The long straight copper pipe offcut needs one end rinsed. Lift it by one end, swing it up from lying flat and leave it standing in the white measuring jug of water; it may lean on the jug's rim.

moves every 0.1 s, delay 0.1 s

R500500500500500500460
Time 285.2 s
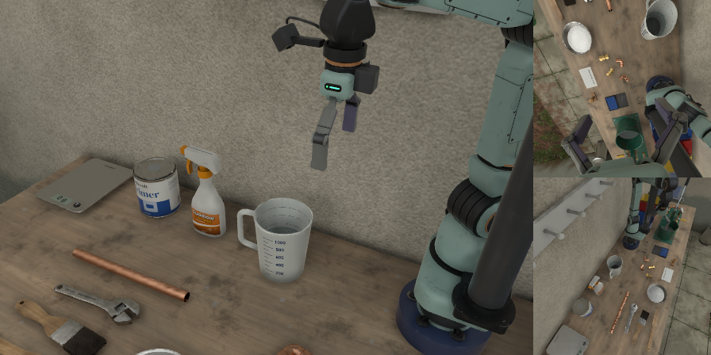C535 R519570363500600500547500589092e581537384

R493506505500500501460
R482516512499500503460
R470529519499500504468
R462537523499499505500
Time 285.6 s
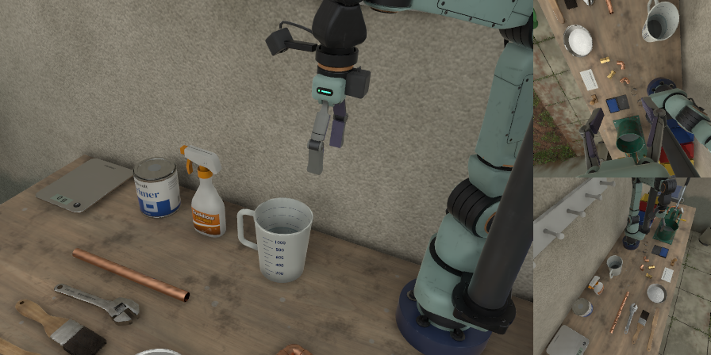C535 R514575366498600499547502588049e579537384

R459543526500499506500
R458546527500500507500
R458549528500500508500
R458550527500500508500
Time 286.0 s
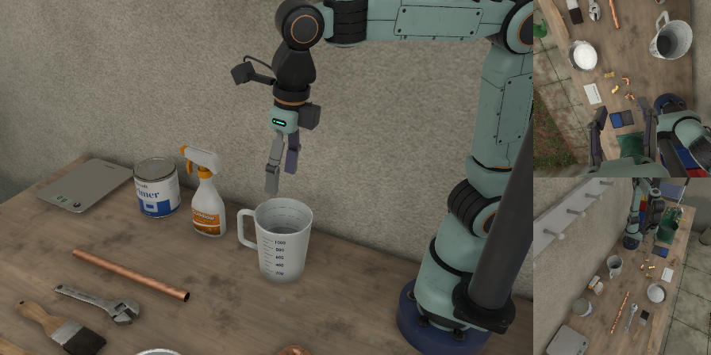C535 R500590374491600499546505589049e572538384

R459551526501500508500e470506504
R461552526502500508500
R462554526504500509500
R463554525505500509500
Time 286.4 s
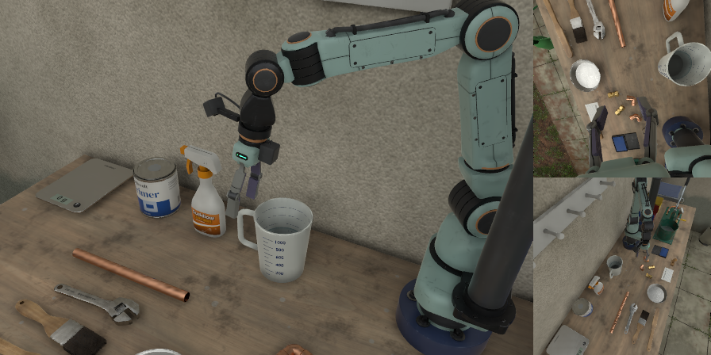C535 R486608383482598500545508589049e561541385

R463555523506500508500
R464556523506500508500
R465557522507500508500
R466558522508500509500
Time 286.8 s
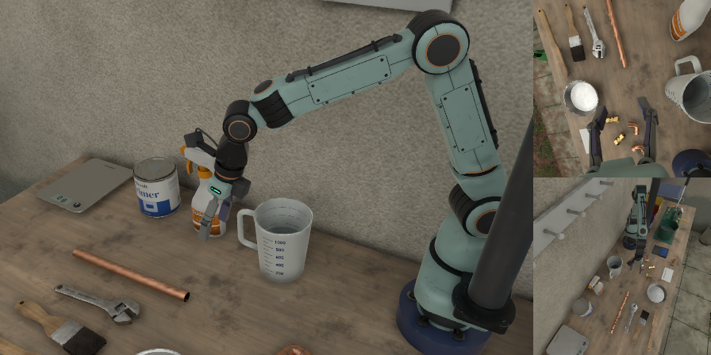C535 R474627391473596507544506589049e547547385

R467559521509500509500
R468559520509499509500
R470560518509499509500
R472560516508499510500
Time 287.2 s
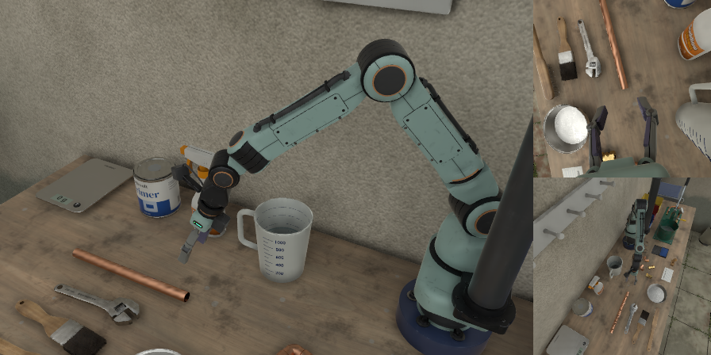C535 R463647398463591516544501590049e533557385

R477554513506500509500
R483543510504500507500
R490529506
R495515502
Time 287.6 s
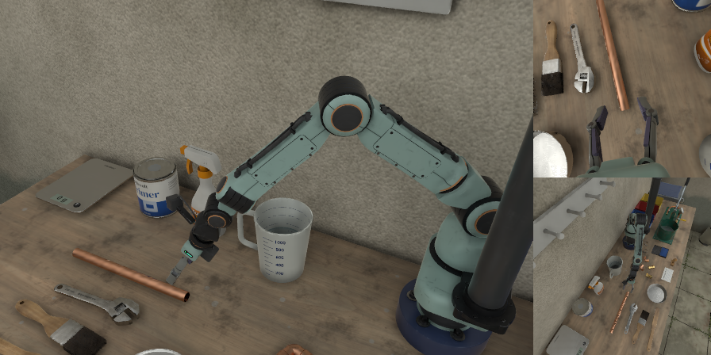C535 R456663402456587522543500590049e523569385

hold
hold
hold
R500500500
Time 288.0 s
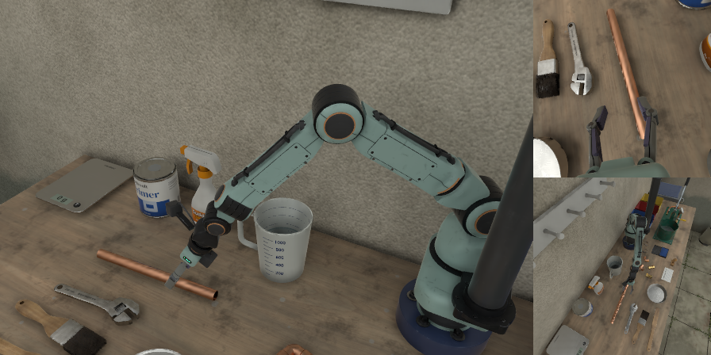C535 R456664402455587522543500590049e522570385

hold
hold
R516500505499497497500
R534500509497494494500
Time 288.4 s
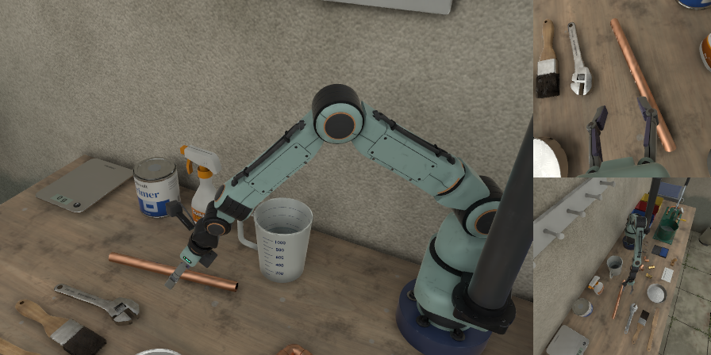C535 R456664402456587521543500590049e523569385

R552499514496491490500
R557499515495490489500
R551499513496491490500
R539500510497493492500
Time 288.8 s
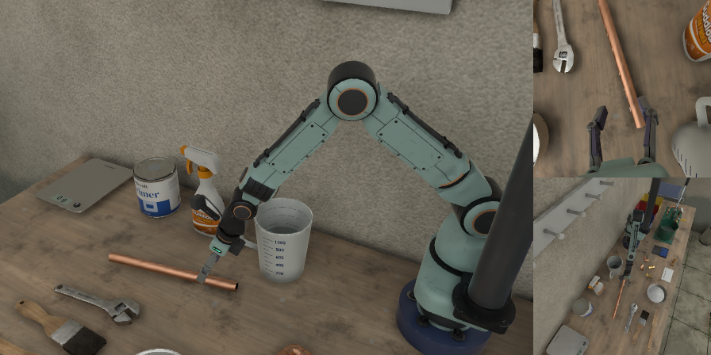C535 R474664407464592513533500594049e529561391

R522500506
R510500503
hold
hold
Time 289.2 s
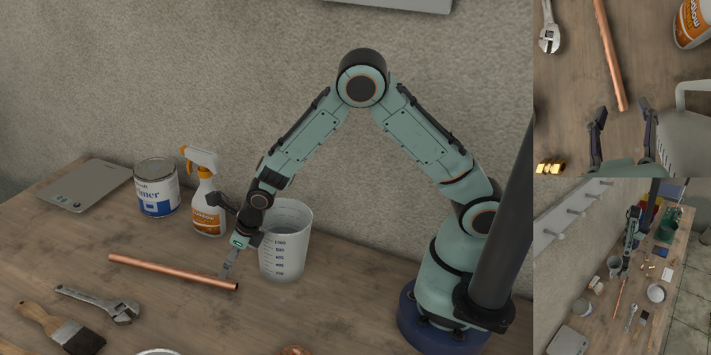C535 R480664409467594510529500596049e531560392

hold
R497509501
R495519502
R494528503e481522501
R494530502
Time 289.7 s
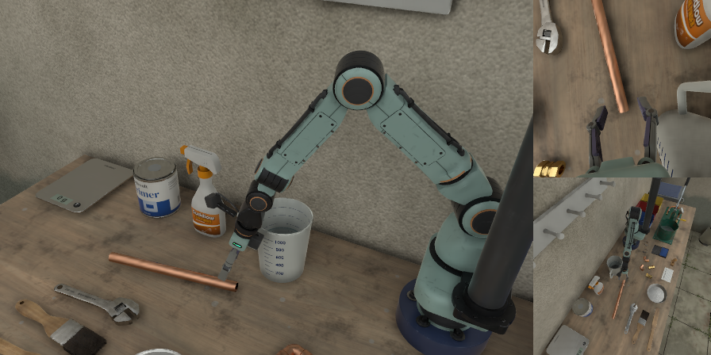C535 R479668409467594510529500596049e528563393

R494526502
R496521501
R498512501
hold
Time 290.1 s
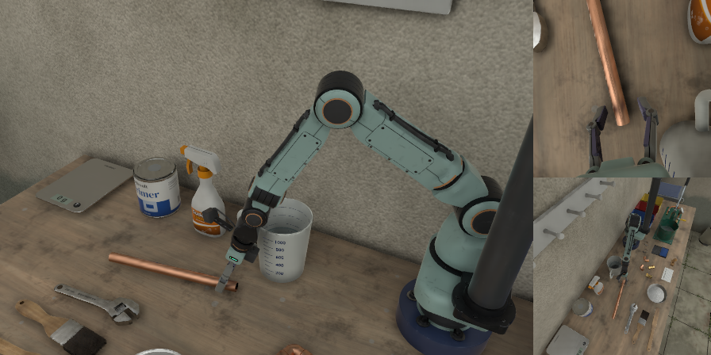C535 R477676410467594510530500596049e523570393

hold
R500500500500500500468
hold
hold
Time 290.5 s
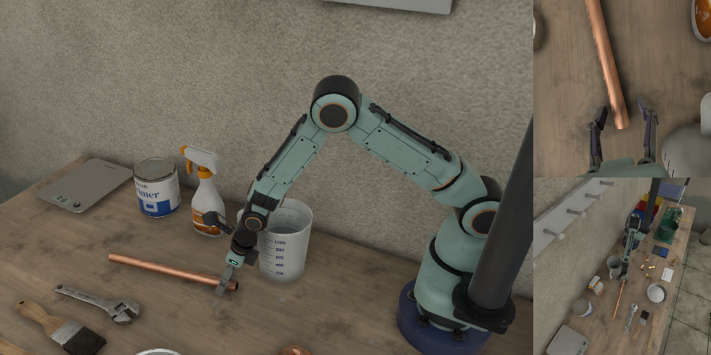C535 R477677410467594510530500596049e523570393

hold
hold
hold
hold
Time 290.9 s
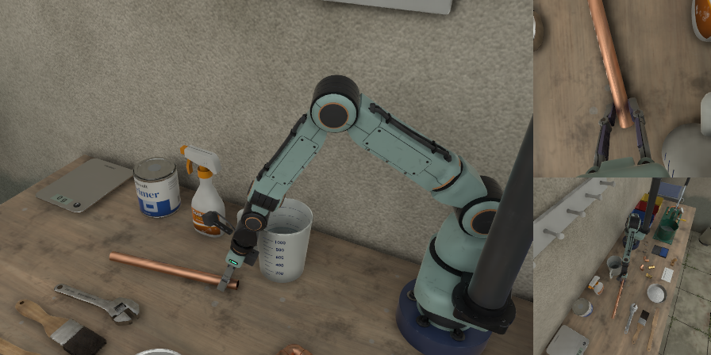C535 R477677410467594510530500596021e523570393

hold
R499486500
R499471500
R499452501500500501500
R500441501
R501434500500500502500
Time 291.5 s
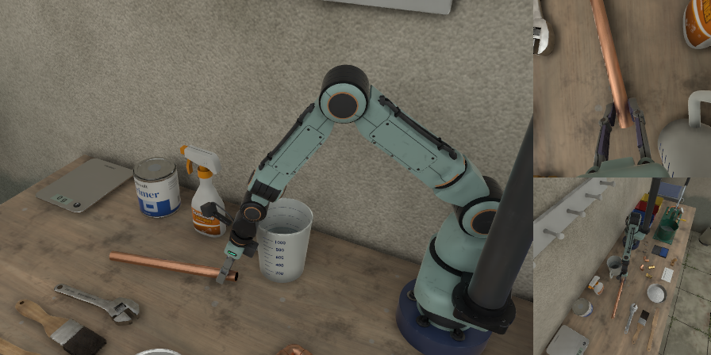C535 R477667410467594510529500596021e530561392

R501431500
R501431500
R501431500500500501500
R501431500
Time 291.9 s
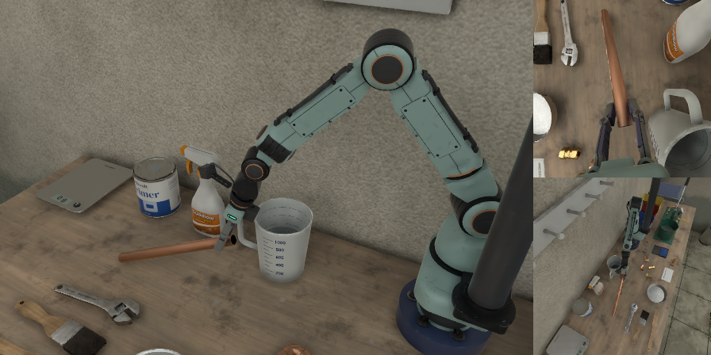C535 R477643410466593510530500596021e544549390

R501431501
R501431501499499500500
R501431501499498499500
R502431502499497498506
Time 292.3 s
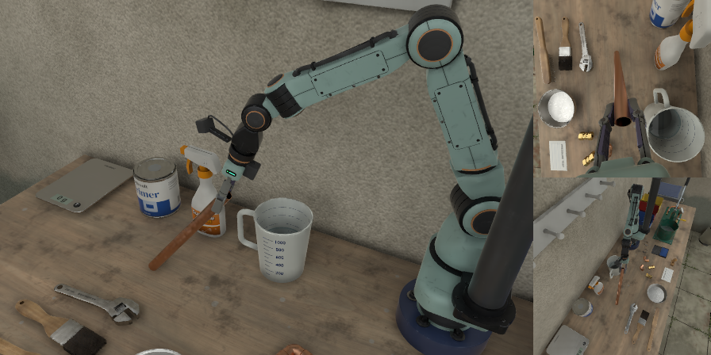C535 R478617410465593509529501596021e555543389

R502431502500496496500
R503431502500495494500
R503431502500494493500
R504432503500494492500
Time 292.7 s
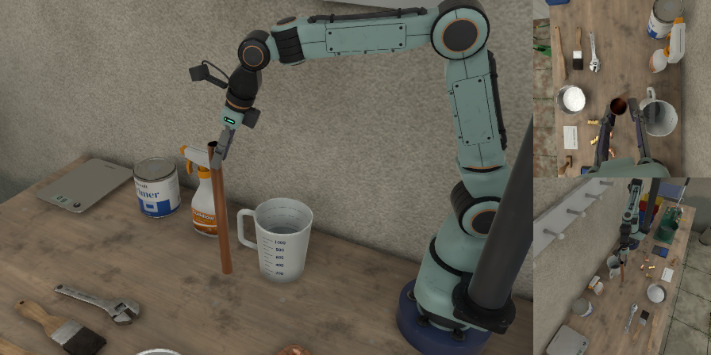C535 R478596411470595507524500597021e559542390

R507433505500494492490
R514435509501494492500
R523442514501494493500
R536461521501494493500
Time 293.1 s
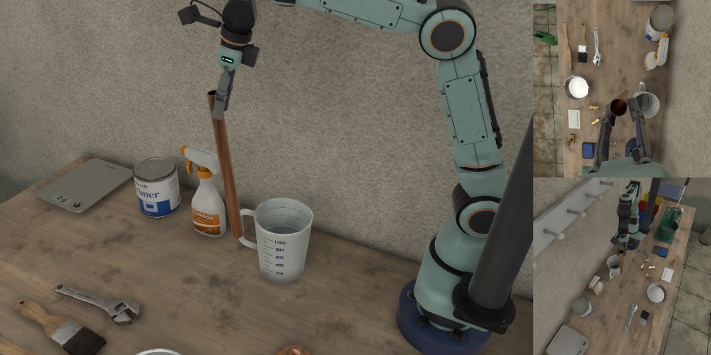C535 R482573413478597506517498599020e555543394

R544483526501494493500
R543499524501495494500
R533506518
R519506510500498498500
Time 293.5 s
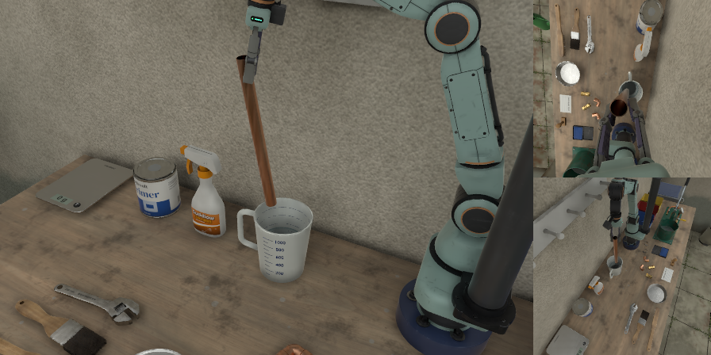C535 R495567421485599506510496599020e563541396

R509503505
R503501502500500499500
hold
hold
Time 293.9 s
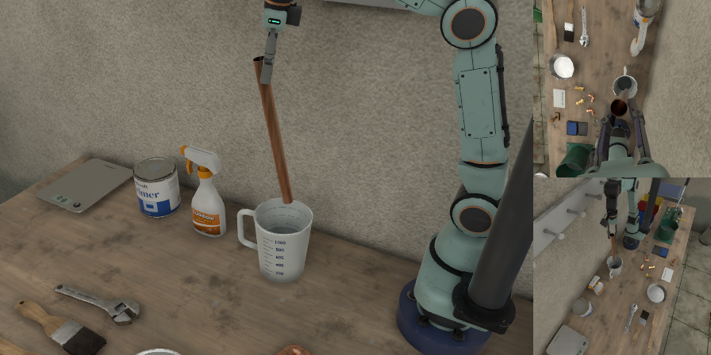C535 R499568423486599506509495599020e564540395

hold
R496509501499500498500
R491519502498500497500
R487532504497500494500
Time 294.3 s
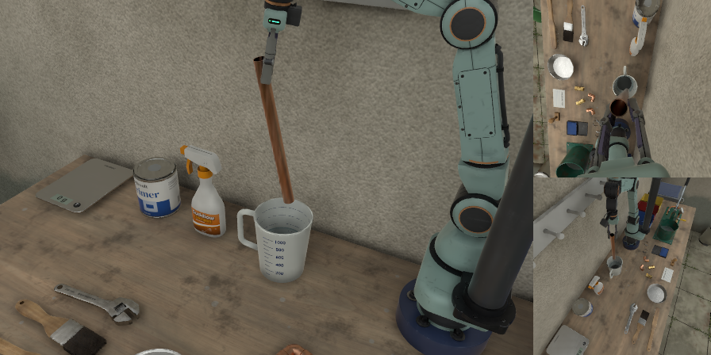C535 R498569423488599505509496599020e563541396

R484540505497501493500
R484547506497501491500
R483551507496501491500
R485553507496501491500
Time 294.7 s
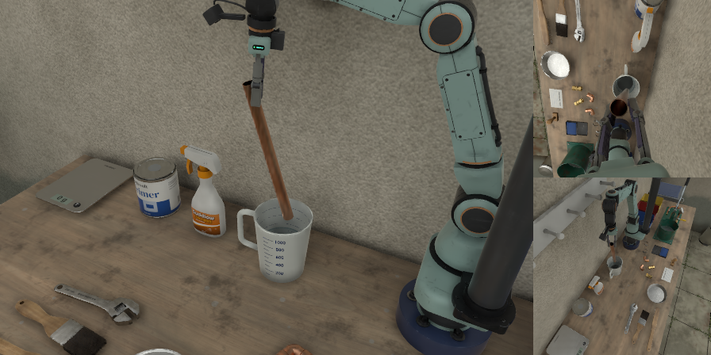C535 R493583425496600502510498599020e555544398

R486553508496501491500
R487553507496501491500
R488552508496501491500
R489548507496501491500
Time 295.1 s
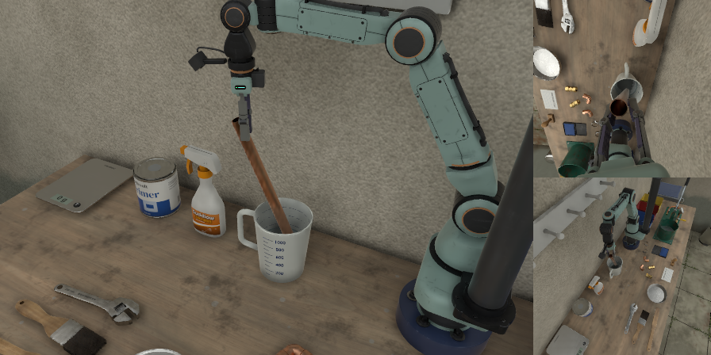C535 R488602427507600497511502599020e545550402

R491542506496501492500
R493533505497501494500
R495524503
R497513502
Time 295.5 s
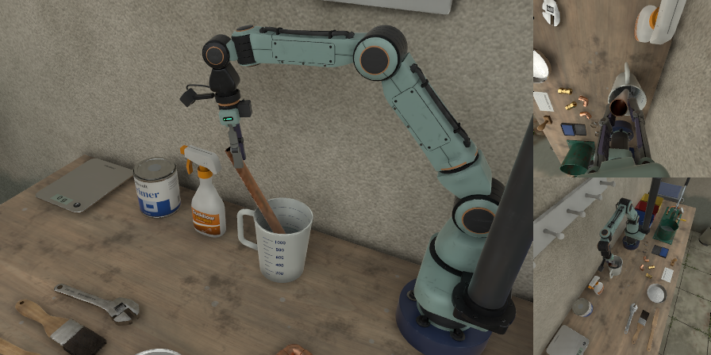C535 R485616429516598493513505599020e538557406

R499506501500500499500
R500501500
hold
hold
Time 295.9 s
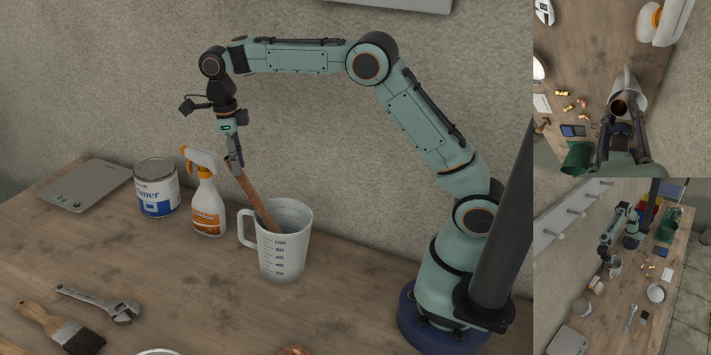C535 R484618429517598492513505599020e537558406

R500499500500500500529
hold
hold
R500500500
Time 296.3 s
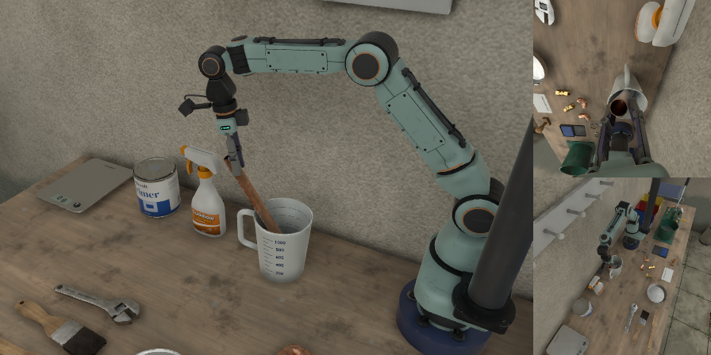C535 R484618429517598493513505599027e537558406

hold
hold
R500498500500500501500
R498484501501500503500
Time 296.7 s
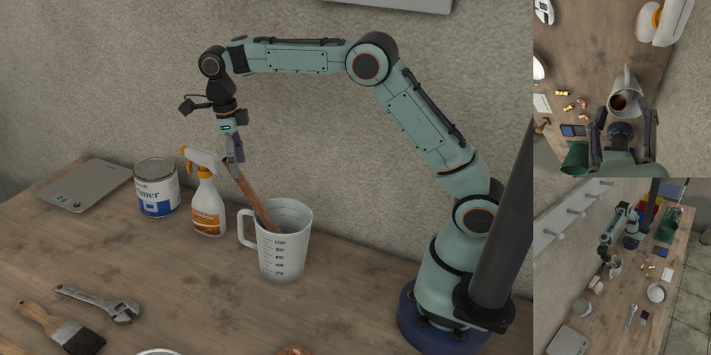C535 R484618429517598493513505599049e537558406

R497466502503500506500
R495449502504500509500
R495442502505500510500
R495443502505500510500
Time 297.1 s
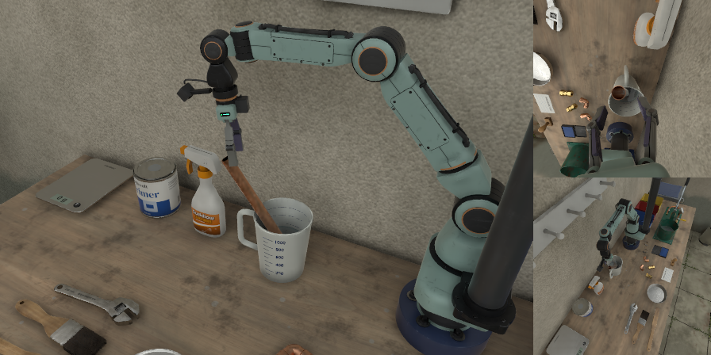C535 R483606430509599496512503599049e541554405

R496451502504500508500
R498468502
hold
R500496501500500501500
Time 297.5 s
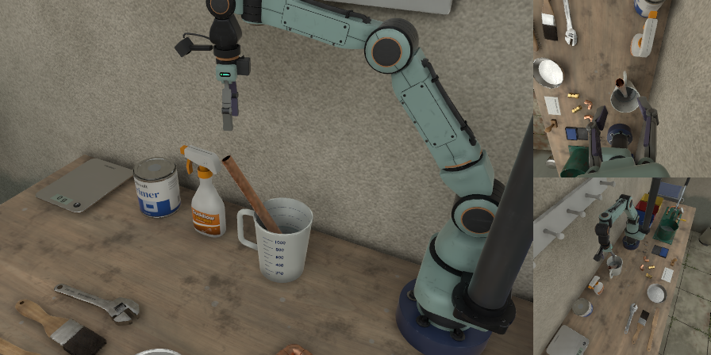C535 R482591430501600500512500599049e543553405

hold
hold
hold
hold
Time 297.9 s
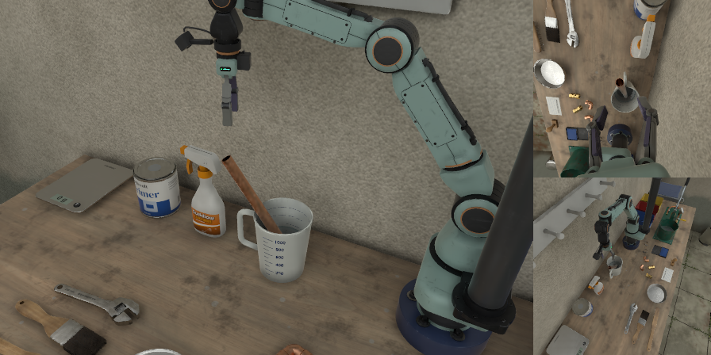C535 R482591431500600500512500599049e543552405

hold
hold
hold
hold
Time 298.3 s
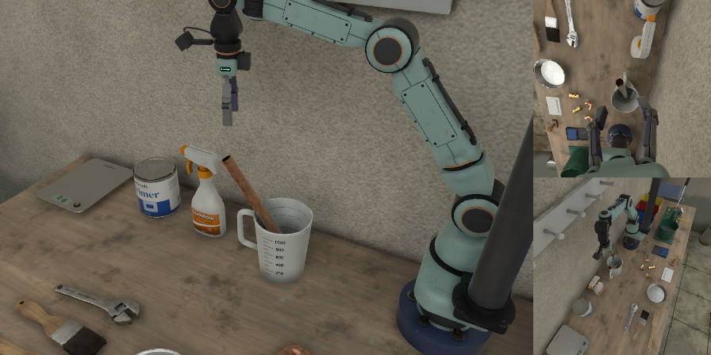C535 R482591431500600500512500599049e543552405

hold
hold
hold
hold
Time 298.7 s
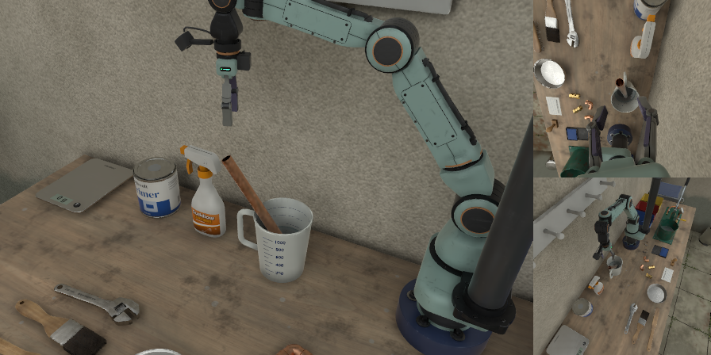C535 R482591431500600500512500599049e543552405

done
